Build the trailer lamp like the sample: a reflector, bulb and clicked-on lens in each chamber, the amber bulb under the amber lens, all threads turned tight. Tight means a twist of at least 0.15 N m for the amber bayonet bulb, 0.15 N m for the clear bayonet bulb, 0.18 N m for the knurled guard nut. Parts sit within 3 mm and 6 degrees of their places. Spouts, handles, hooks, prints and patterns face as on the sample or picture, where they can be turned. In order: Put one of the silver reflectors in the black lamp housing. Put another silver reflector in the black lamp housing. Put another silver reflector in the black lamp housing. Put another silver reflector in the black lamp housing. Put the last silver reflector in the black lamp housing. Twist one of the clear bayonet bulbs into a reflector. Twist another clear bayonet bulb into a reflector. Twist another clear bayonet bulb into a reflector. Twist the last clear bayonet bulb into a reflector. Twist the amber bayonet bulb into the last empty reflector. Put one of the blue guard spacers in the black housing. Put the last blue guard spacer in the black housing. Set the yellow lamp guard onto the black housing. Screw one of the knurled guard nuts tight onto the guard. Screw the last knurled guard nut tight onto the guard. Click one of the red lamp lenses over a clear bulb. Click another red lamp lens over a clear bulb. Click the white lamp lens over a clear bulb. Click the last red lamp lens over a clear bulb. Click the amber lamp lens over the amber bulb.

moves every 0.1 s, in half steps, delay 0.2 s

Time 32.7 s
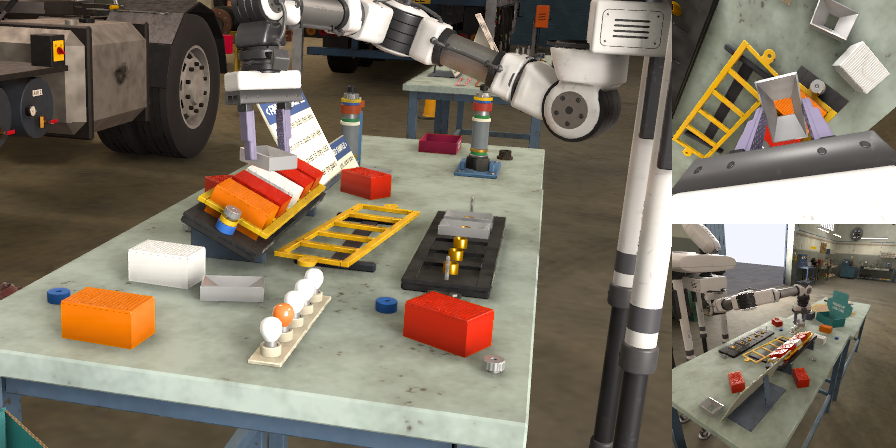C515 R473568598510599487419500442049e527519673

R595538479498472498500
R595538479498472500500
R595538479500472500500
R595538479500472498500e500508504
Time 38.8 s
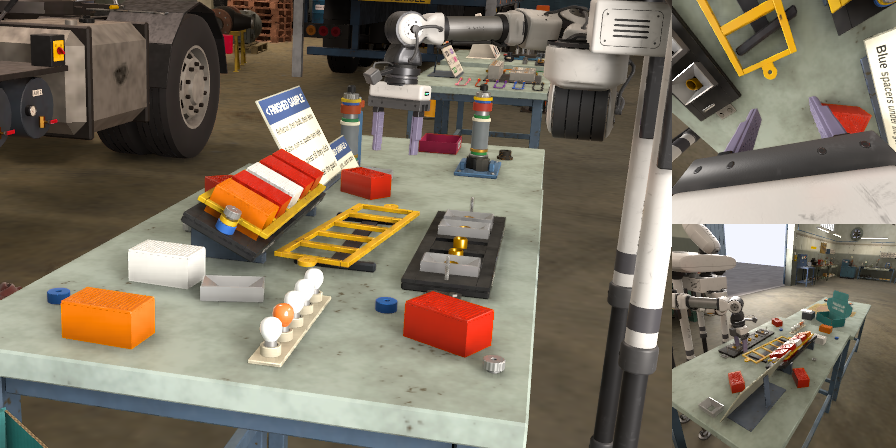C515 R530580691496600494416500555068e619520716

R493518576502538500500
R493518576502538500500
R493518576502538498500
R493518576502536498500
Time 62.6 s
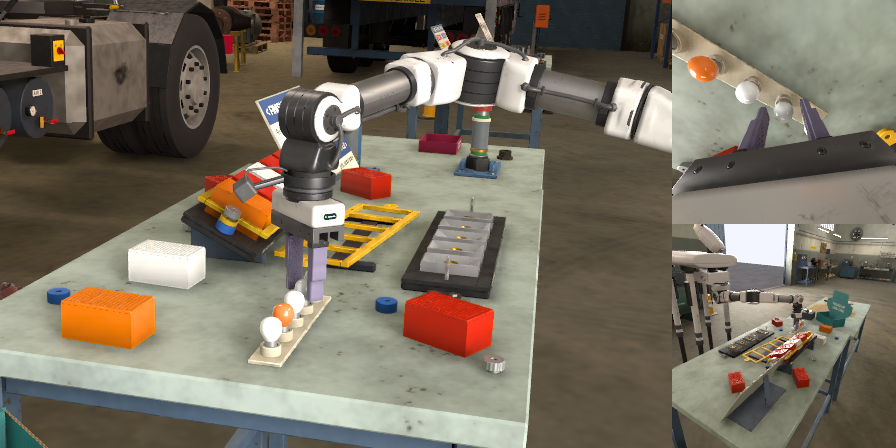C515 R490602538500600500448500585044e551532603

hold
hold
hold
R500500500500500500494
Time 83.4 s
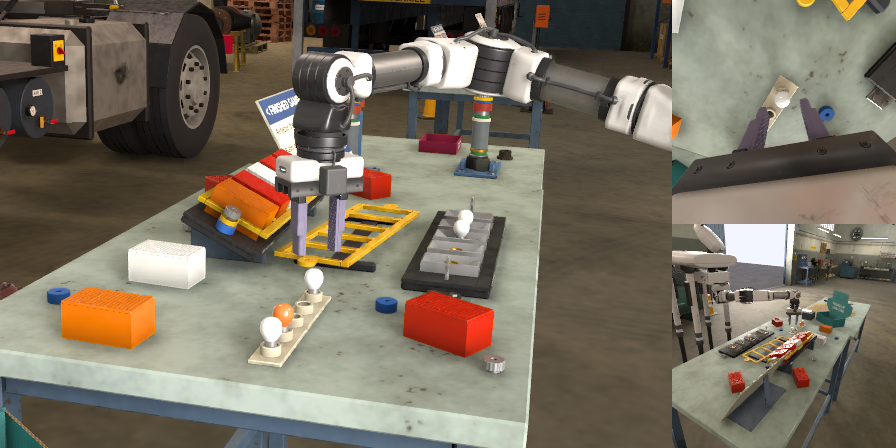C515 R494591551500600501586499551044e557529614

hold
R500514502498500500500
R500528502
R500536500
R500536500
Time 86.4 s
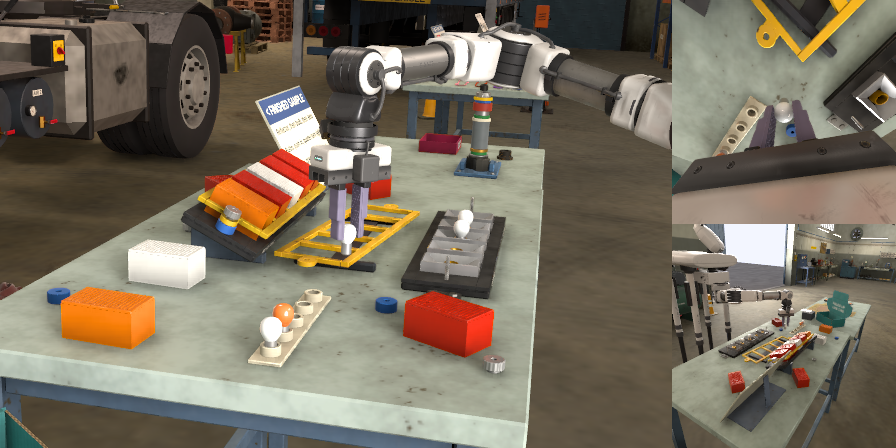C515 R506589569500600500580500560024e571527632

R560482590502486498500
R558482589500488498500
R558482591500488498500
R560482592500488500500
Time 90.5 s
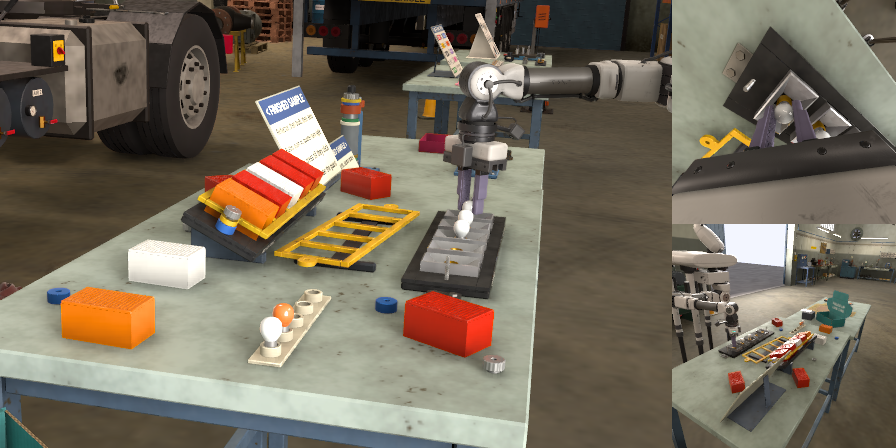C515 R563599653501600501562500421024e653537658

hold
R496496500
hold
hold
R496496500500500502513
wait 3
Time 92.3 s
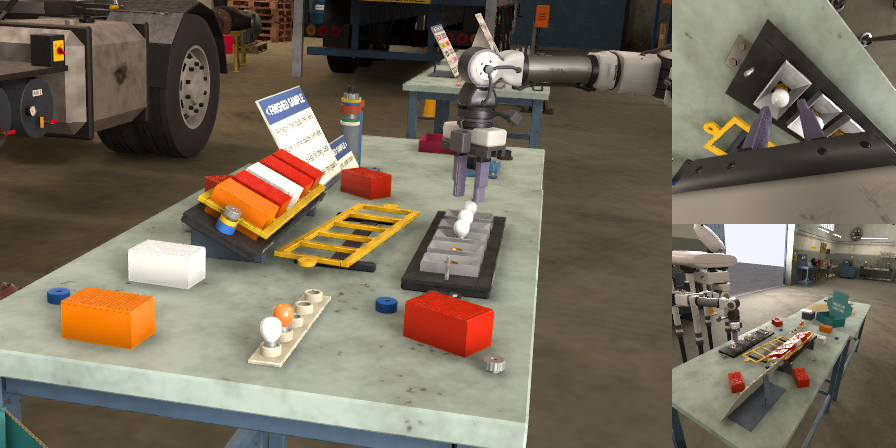C515 R561593651500600501562501422037e651535658

R451498406500474500500
R451500404500474500500e421502503
R451500406500474500500
R451500406500474500500
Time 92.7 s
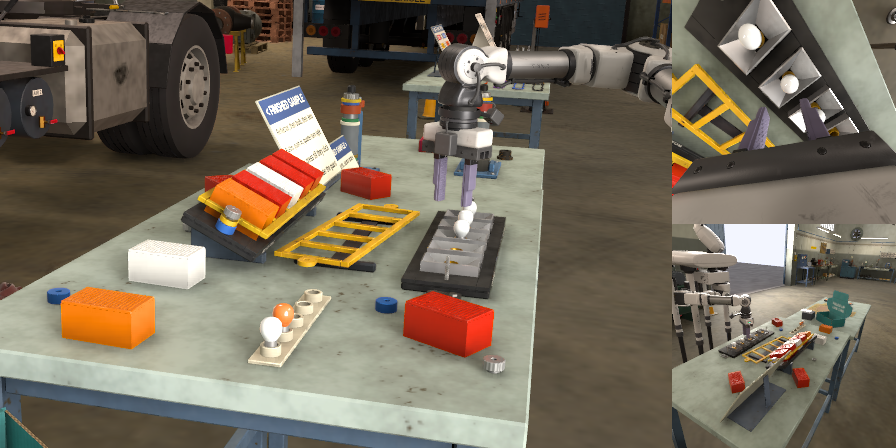C515 R552591633501600501575500434044e637532659

R451500406500474502500
R451502406498474502500
R450500408498474500500
R451500406500474500500e405506471
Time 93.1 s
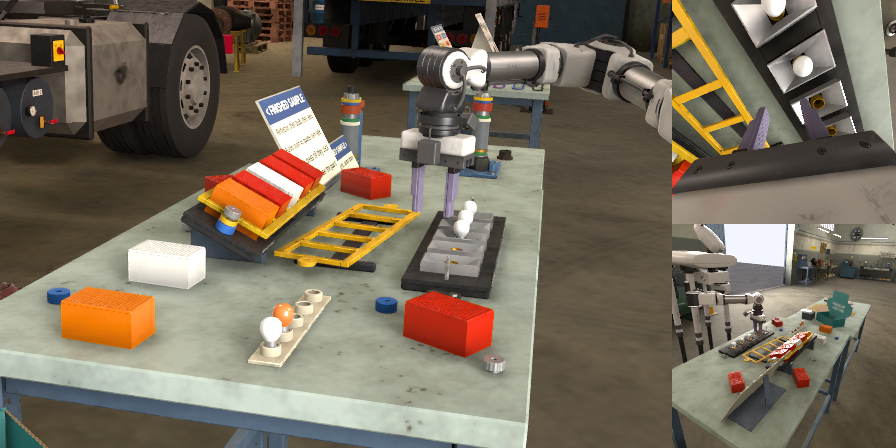C515 R540591612500600501587500450044e618532658

R451500406500474500500e404506463
R451500406498474500500
R451498406498474502500
R453498406500474502500
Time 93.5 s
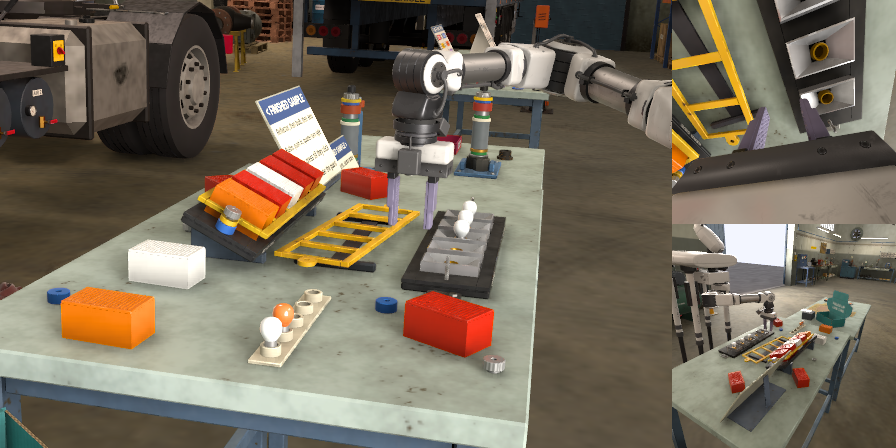C515 R528591589501600501596499471044e597532651

R453500406500474502500
R451500406500474500500
R450500408500474500500
R451498406500474502500
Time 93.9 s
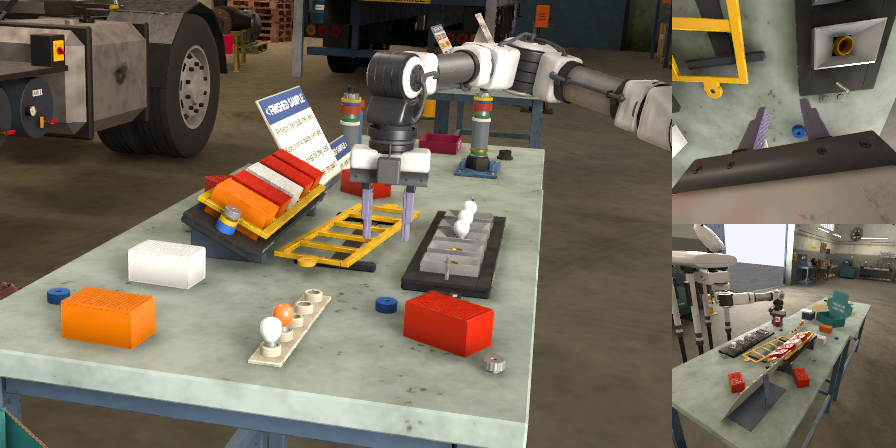C515 R519591572500600500599500488044e578531639

R451498406498474502500e435510422
R451500406498474502500e439514418
R451502406500474500500
R451500406500474502500
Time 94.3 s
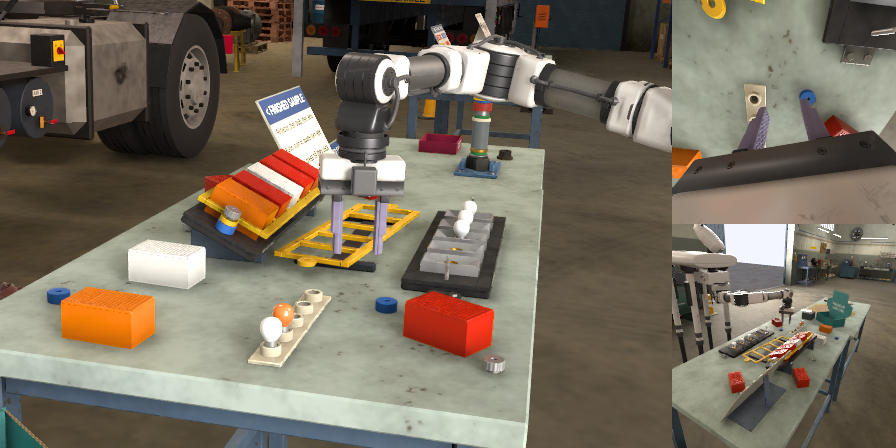C515 R507590551500600500600500508044e562532622

R451498406498476502500
R450498408498476502500
R450498408500474502500
R450500408500474502500
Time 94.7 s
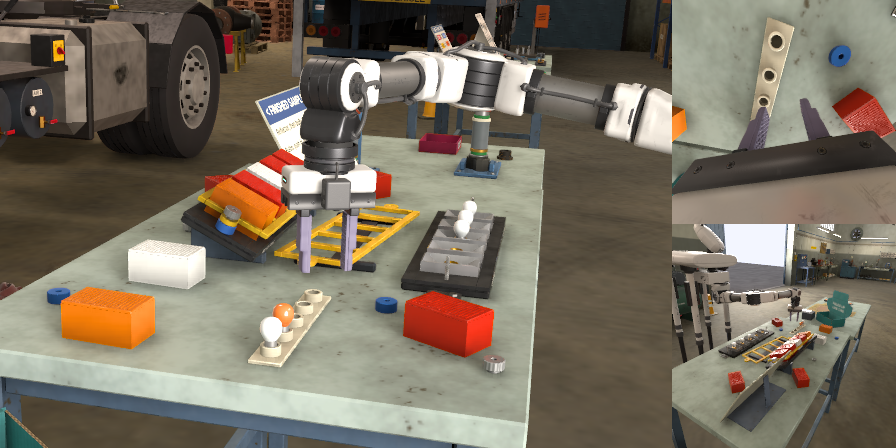C515 R495591528501600500596499529044e550534602

R454500414500476502500
R460500425500478502500
R470500444500484502500
R478500463498490502500
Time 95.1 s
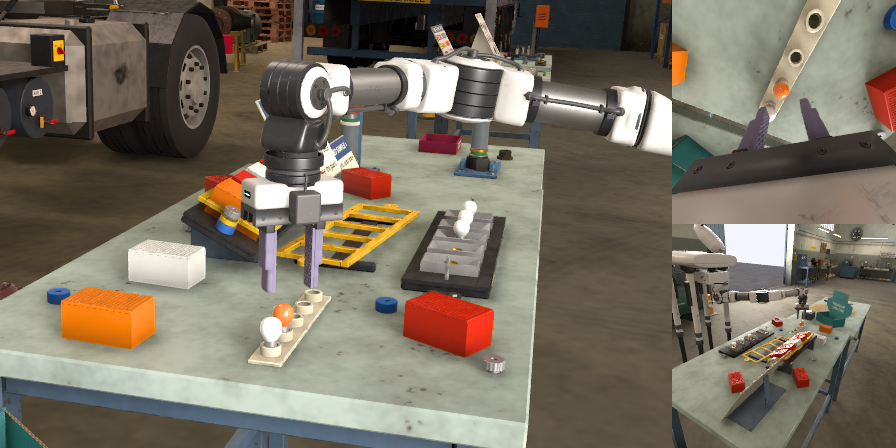C515 R485591509501600500589499547044e545535579

R488498482
hold
hold
hold
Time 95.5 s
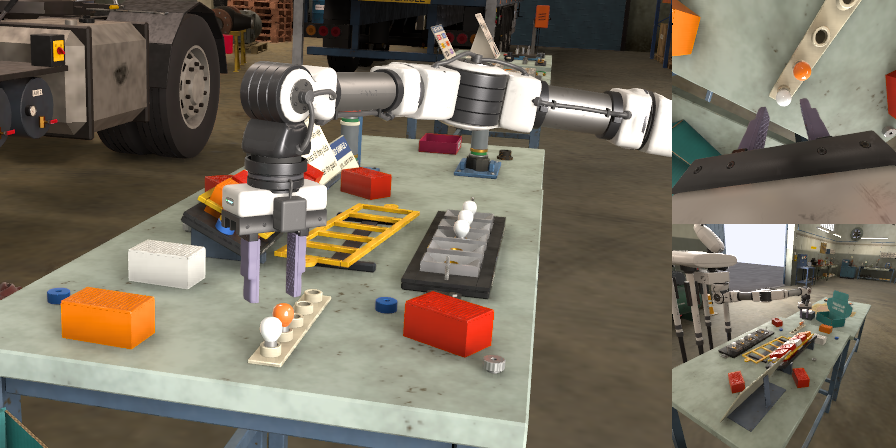C515 R481591502500600500585500552044e544536566

hold
hold
R500516500
R500530500
R498538500
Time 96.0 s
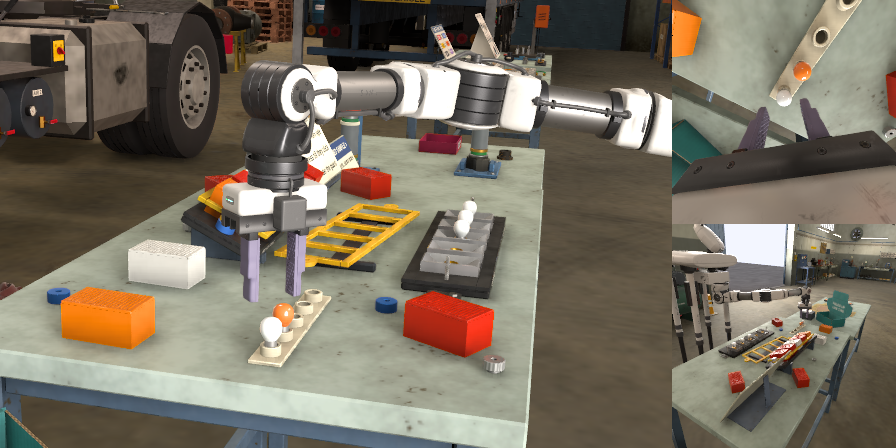C515 R481591502500600499585501552044e544536567

R498538500502500500500
R500536500
R500528500
R500516500
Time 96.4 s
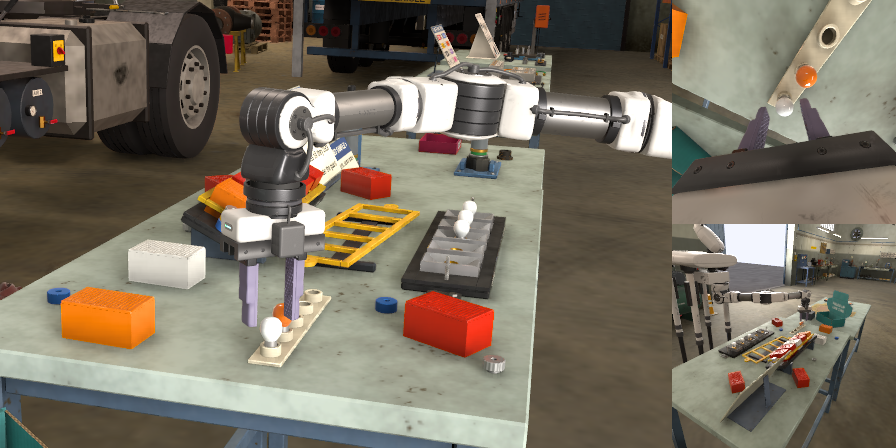C515 R481599502500600500585500552044e544539567

hold
hold
R500500500500500500477
hold
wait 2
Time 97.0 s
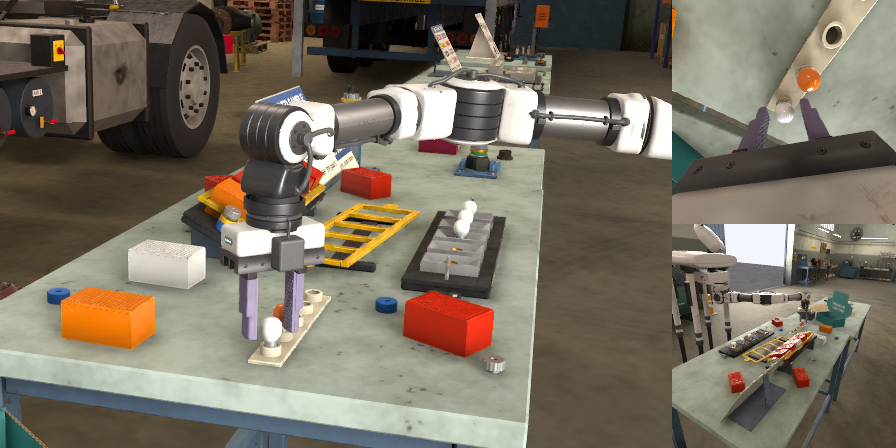C515 R481602502500600500585500552044e544541567

hold
hold
R500500500500500500494
hold
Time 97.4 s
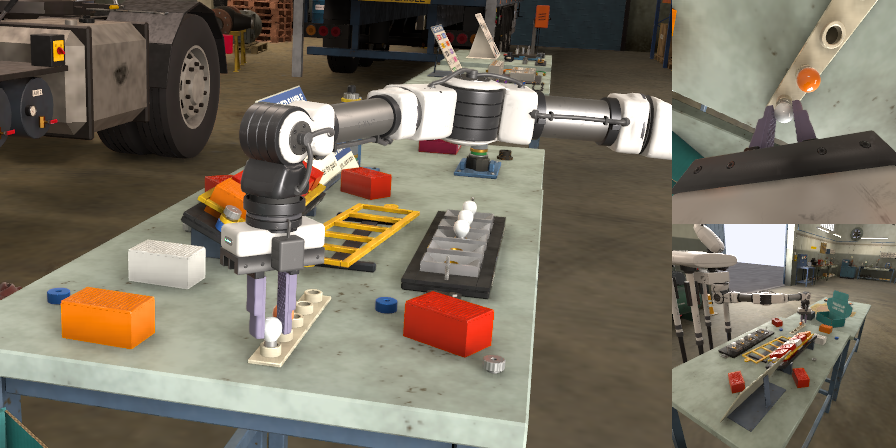C515 R481602502500600500585500552024e544541567

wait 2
R500480500
R502460504
R512448518500494500500
R524446535500488500500
R538454555500478500500
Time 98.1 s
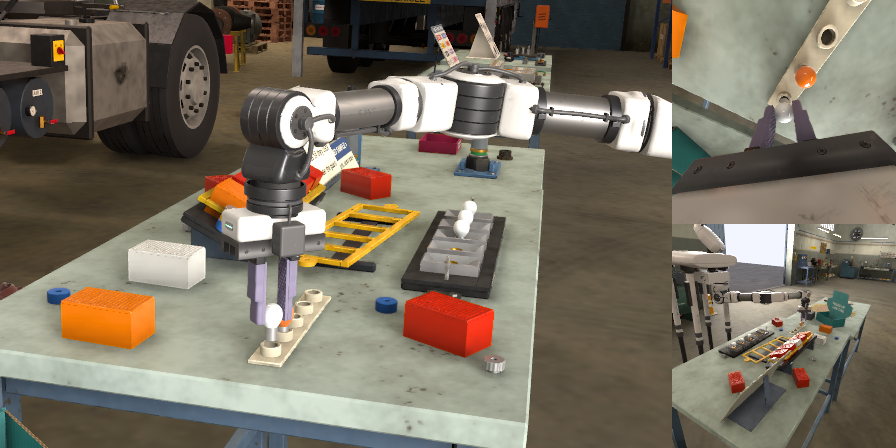C515 R481596503500600500585500553024e544539567

R548466570500472498500
R555478581500472498500
R558486585500474498500e524496605
R560494588500476498500e530502604
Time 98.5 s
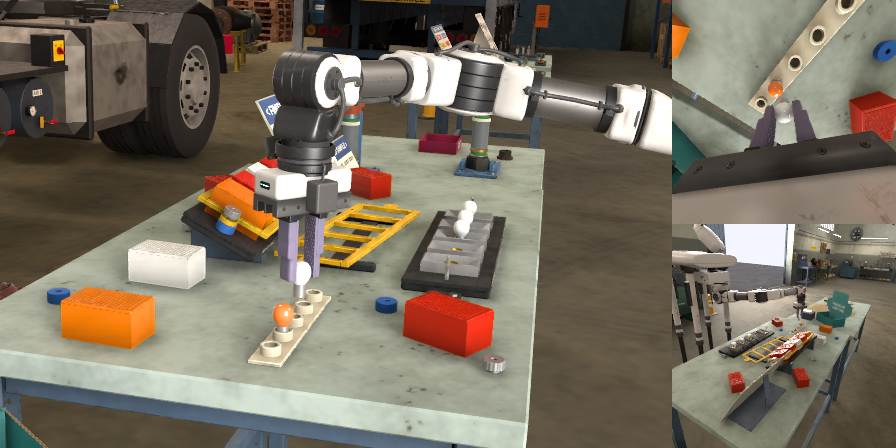C515 R490587515500600500575500566024e545533583

R560500590500478498500e537502601
R560500590500476498500e543504598
R560502588502474500500
R560502588502474500500
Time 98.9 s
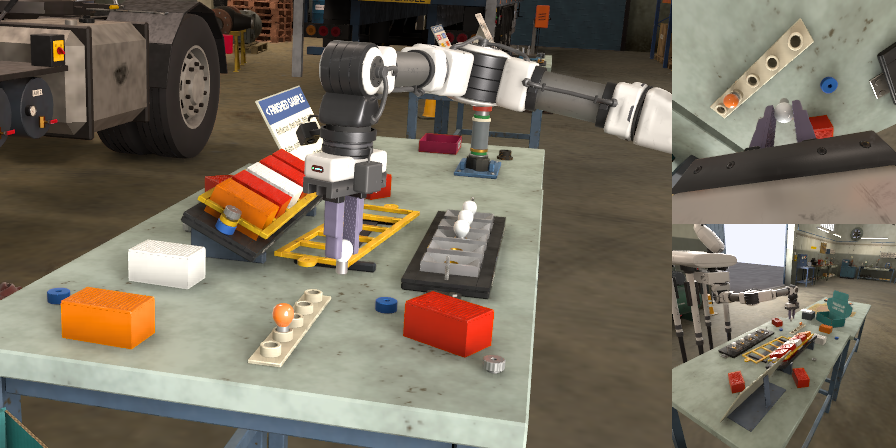C515 R503586534500600500562500578024e552532606

R560502588500474498500
R560502588500474498500
R558500587500474498500
R558500589500474498500
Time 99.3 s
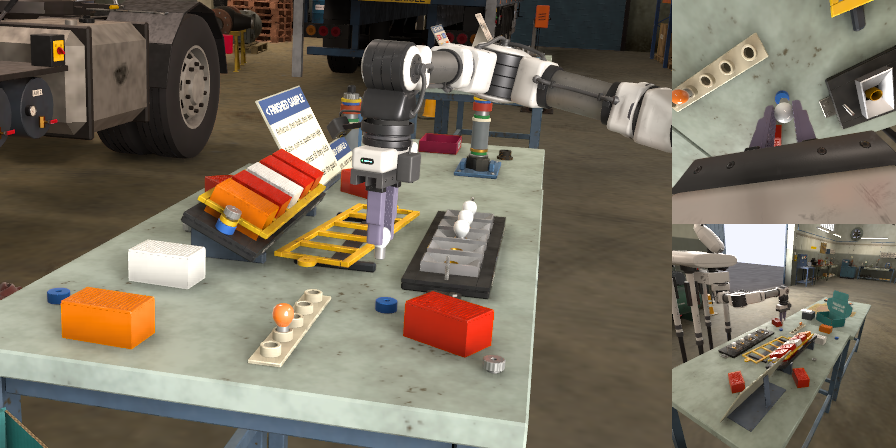C515 R516586553499600500546500589024e564533626

R560502590500476498500
R560502588502478500500
R558504585502478500500e588520559
R558508587500476498500e592526553
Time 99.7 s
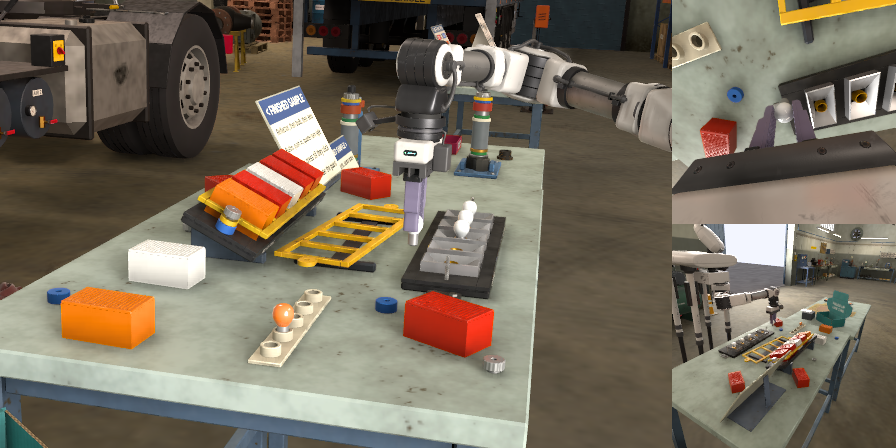C515 R530586572500600500528500596024e581535642

R556512585500474498500
R551520576500474500500
R545524564500476500500
R533522548502482498500
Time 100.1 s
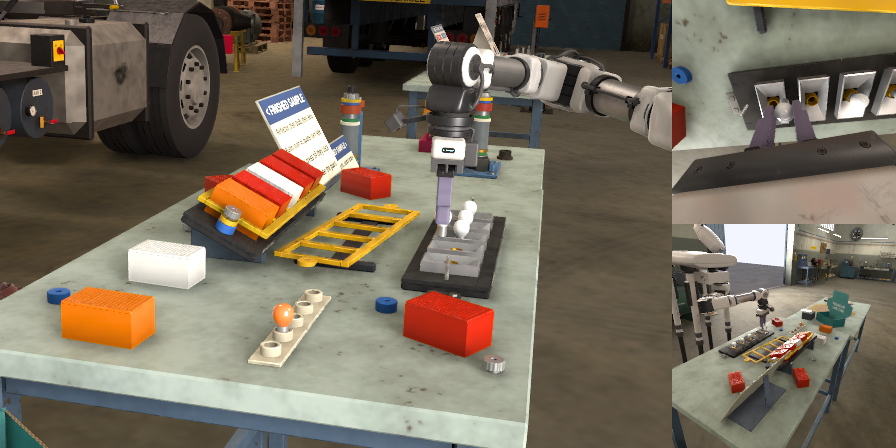C515 R541587588500600500512500599024e602539654

R520516533502488498500
R510508515500494500500
hold
hold
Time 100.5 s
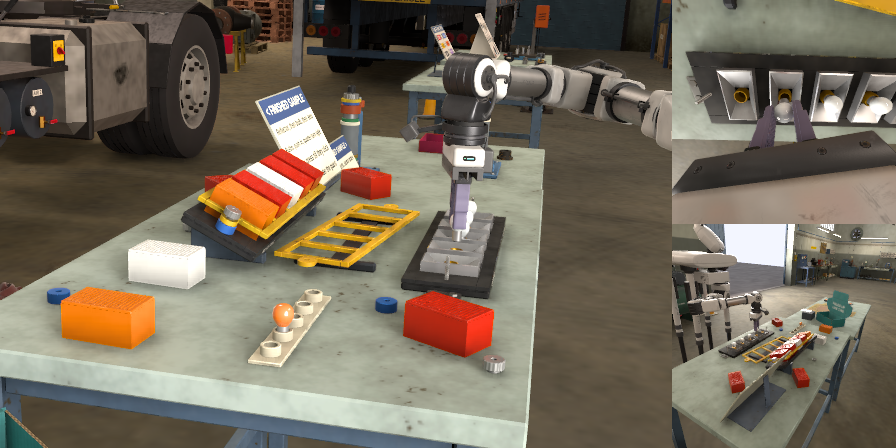C515 R549592599500600500498500600024e615543658

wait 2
R498508500
R498516498502500500500
R498520498
R500520500
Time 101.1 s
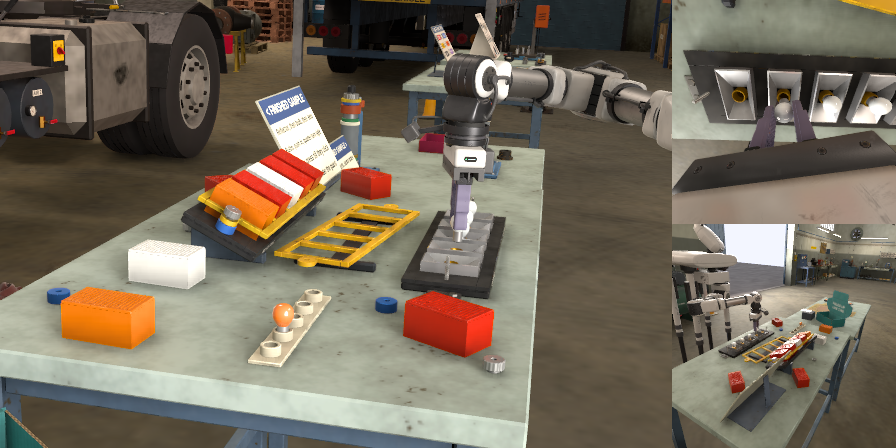C515 R549592600500600500497500600024e616544658

R500522500
R500524500500508500500
R500516500500544500500
R500506502500584500500e500502500
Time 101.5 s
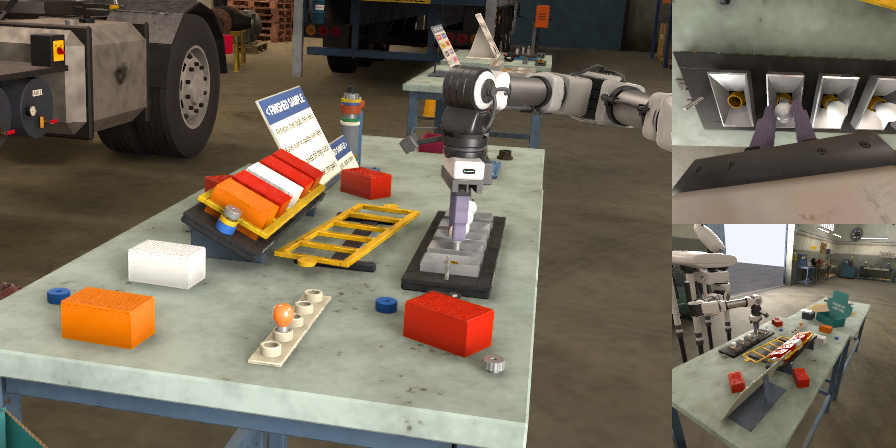C515 R549596599500600501497499600024e616546658

R500506500500602500500
R500506500500606500500
R500506500500608500500
R498504500500608500500e498500500
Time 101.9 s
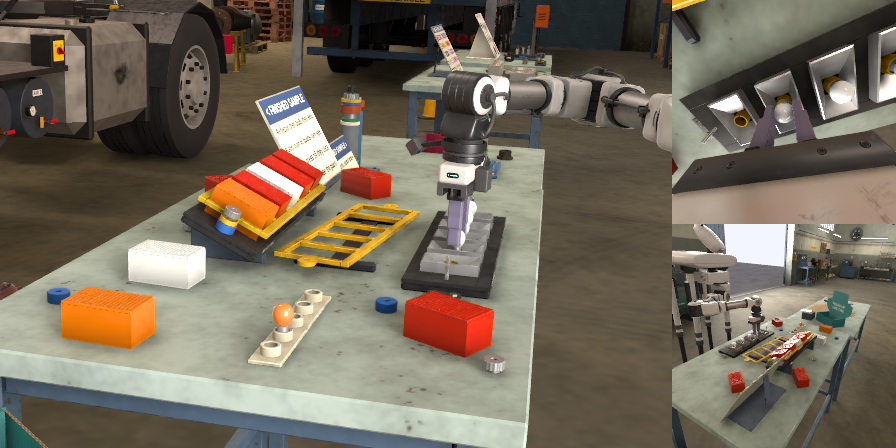C515 R549599599500600501547499588024e616546658

R498504500500606500500
R498504500500606502500
R498504500500608502500
R498502500500602502500e502498500
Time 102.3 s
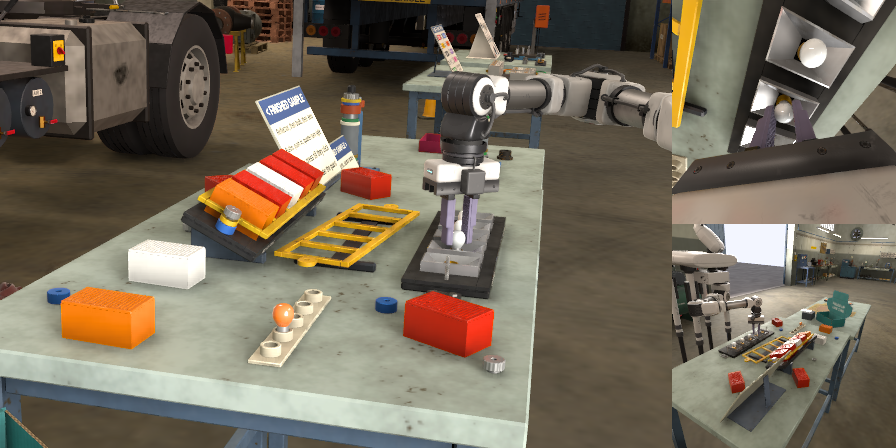C515 R549599600501600501596499529024e616545658

R498502498498566502500
R496502496
hold
R496502498500504500500
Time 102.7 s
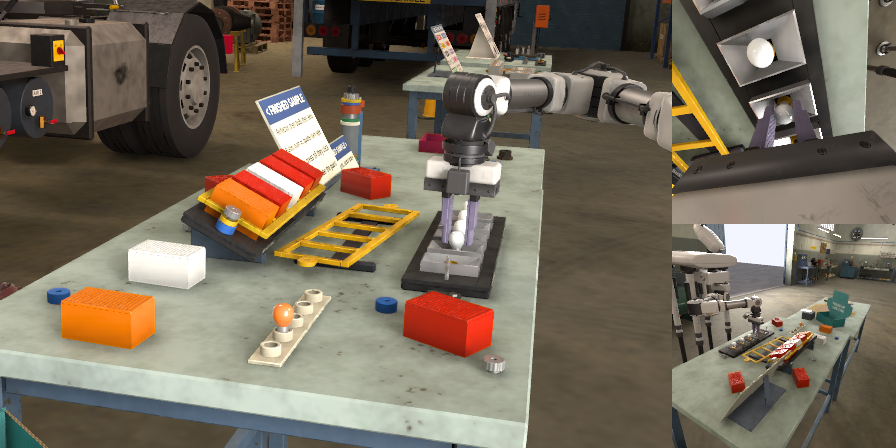C515 R549599600500600501594500465024e617544659

hold
hold
R496500496
R496498496
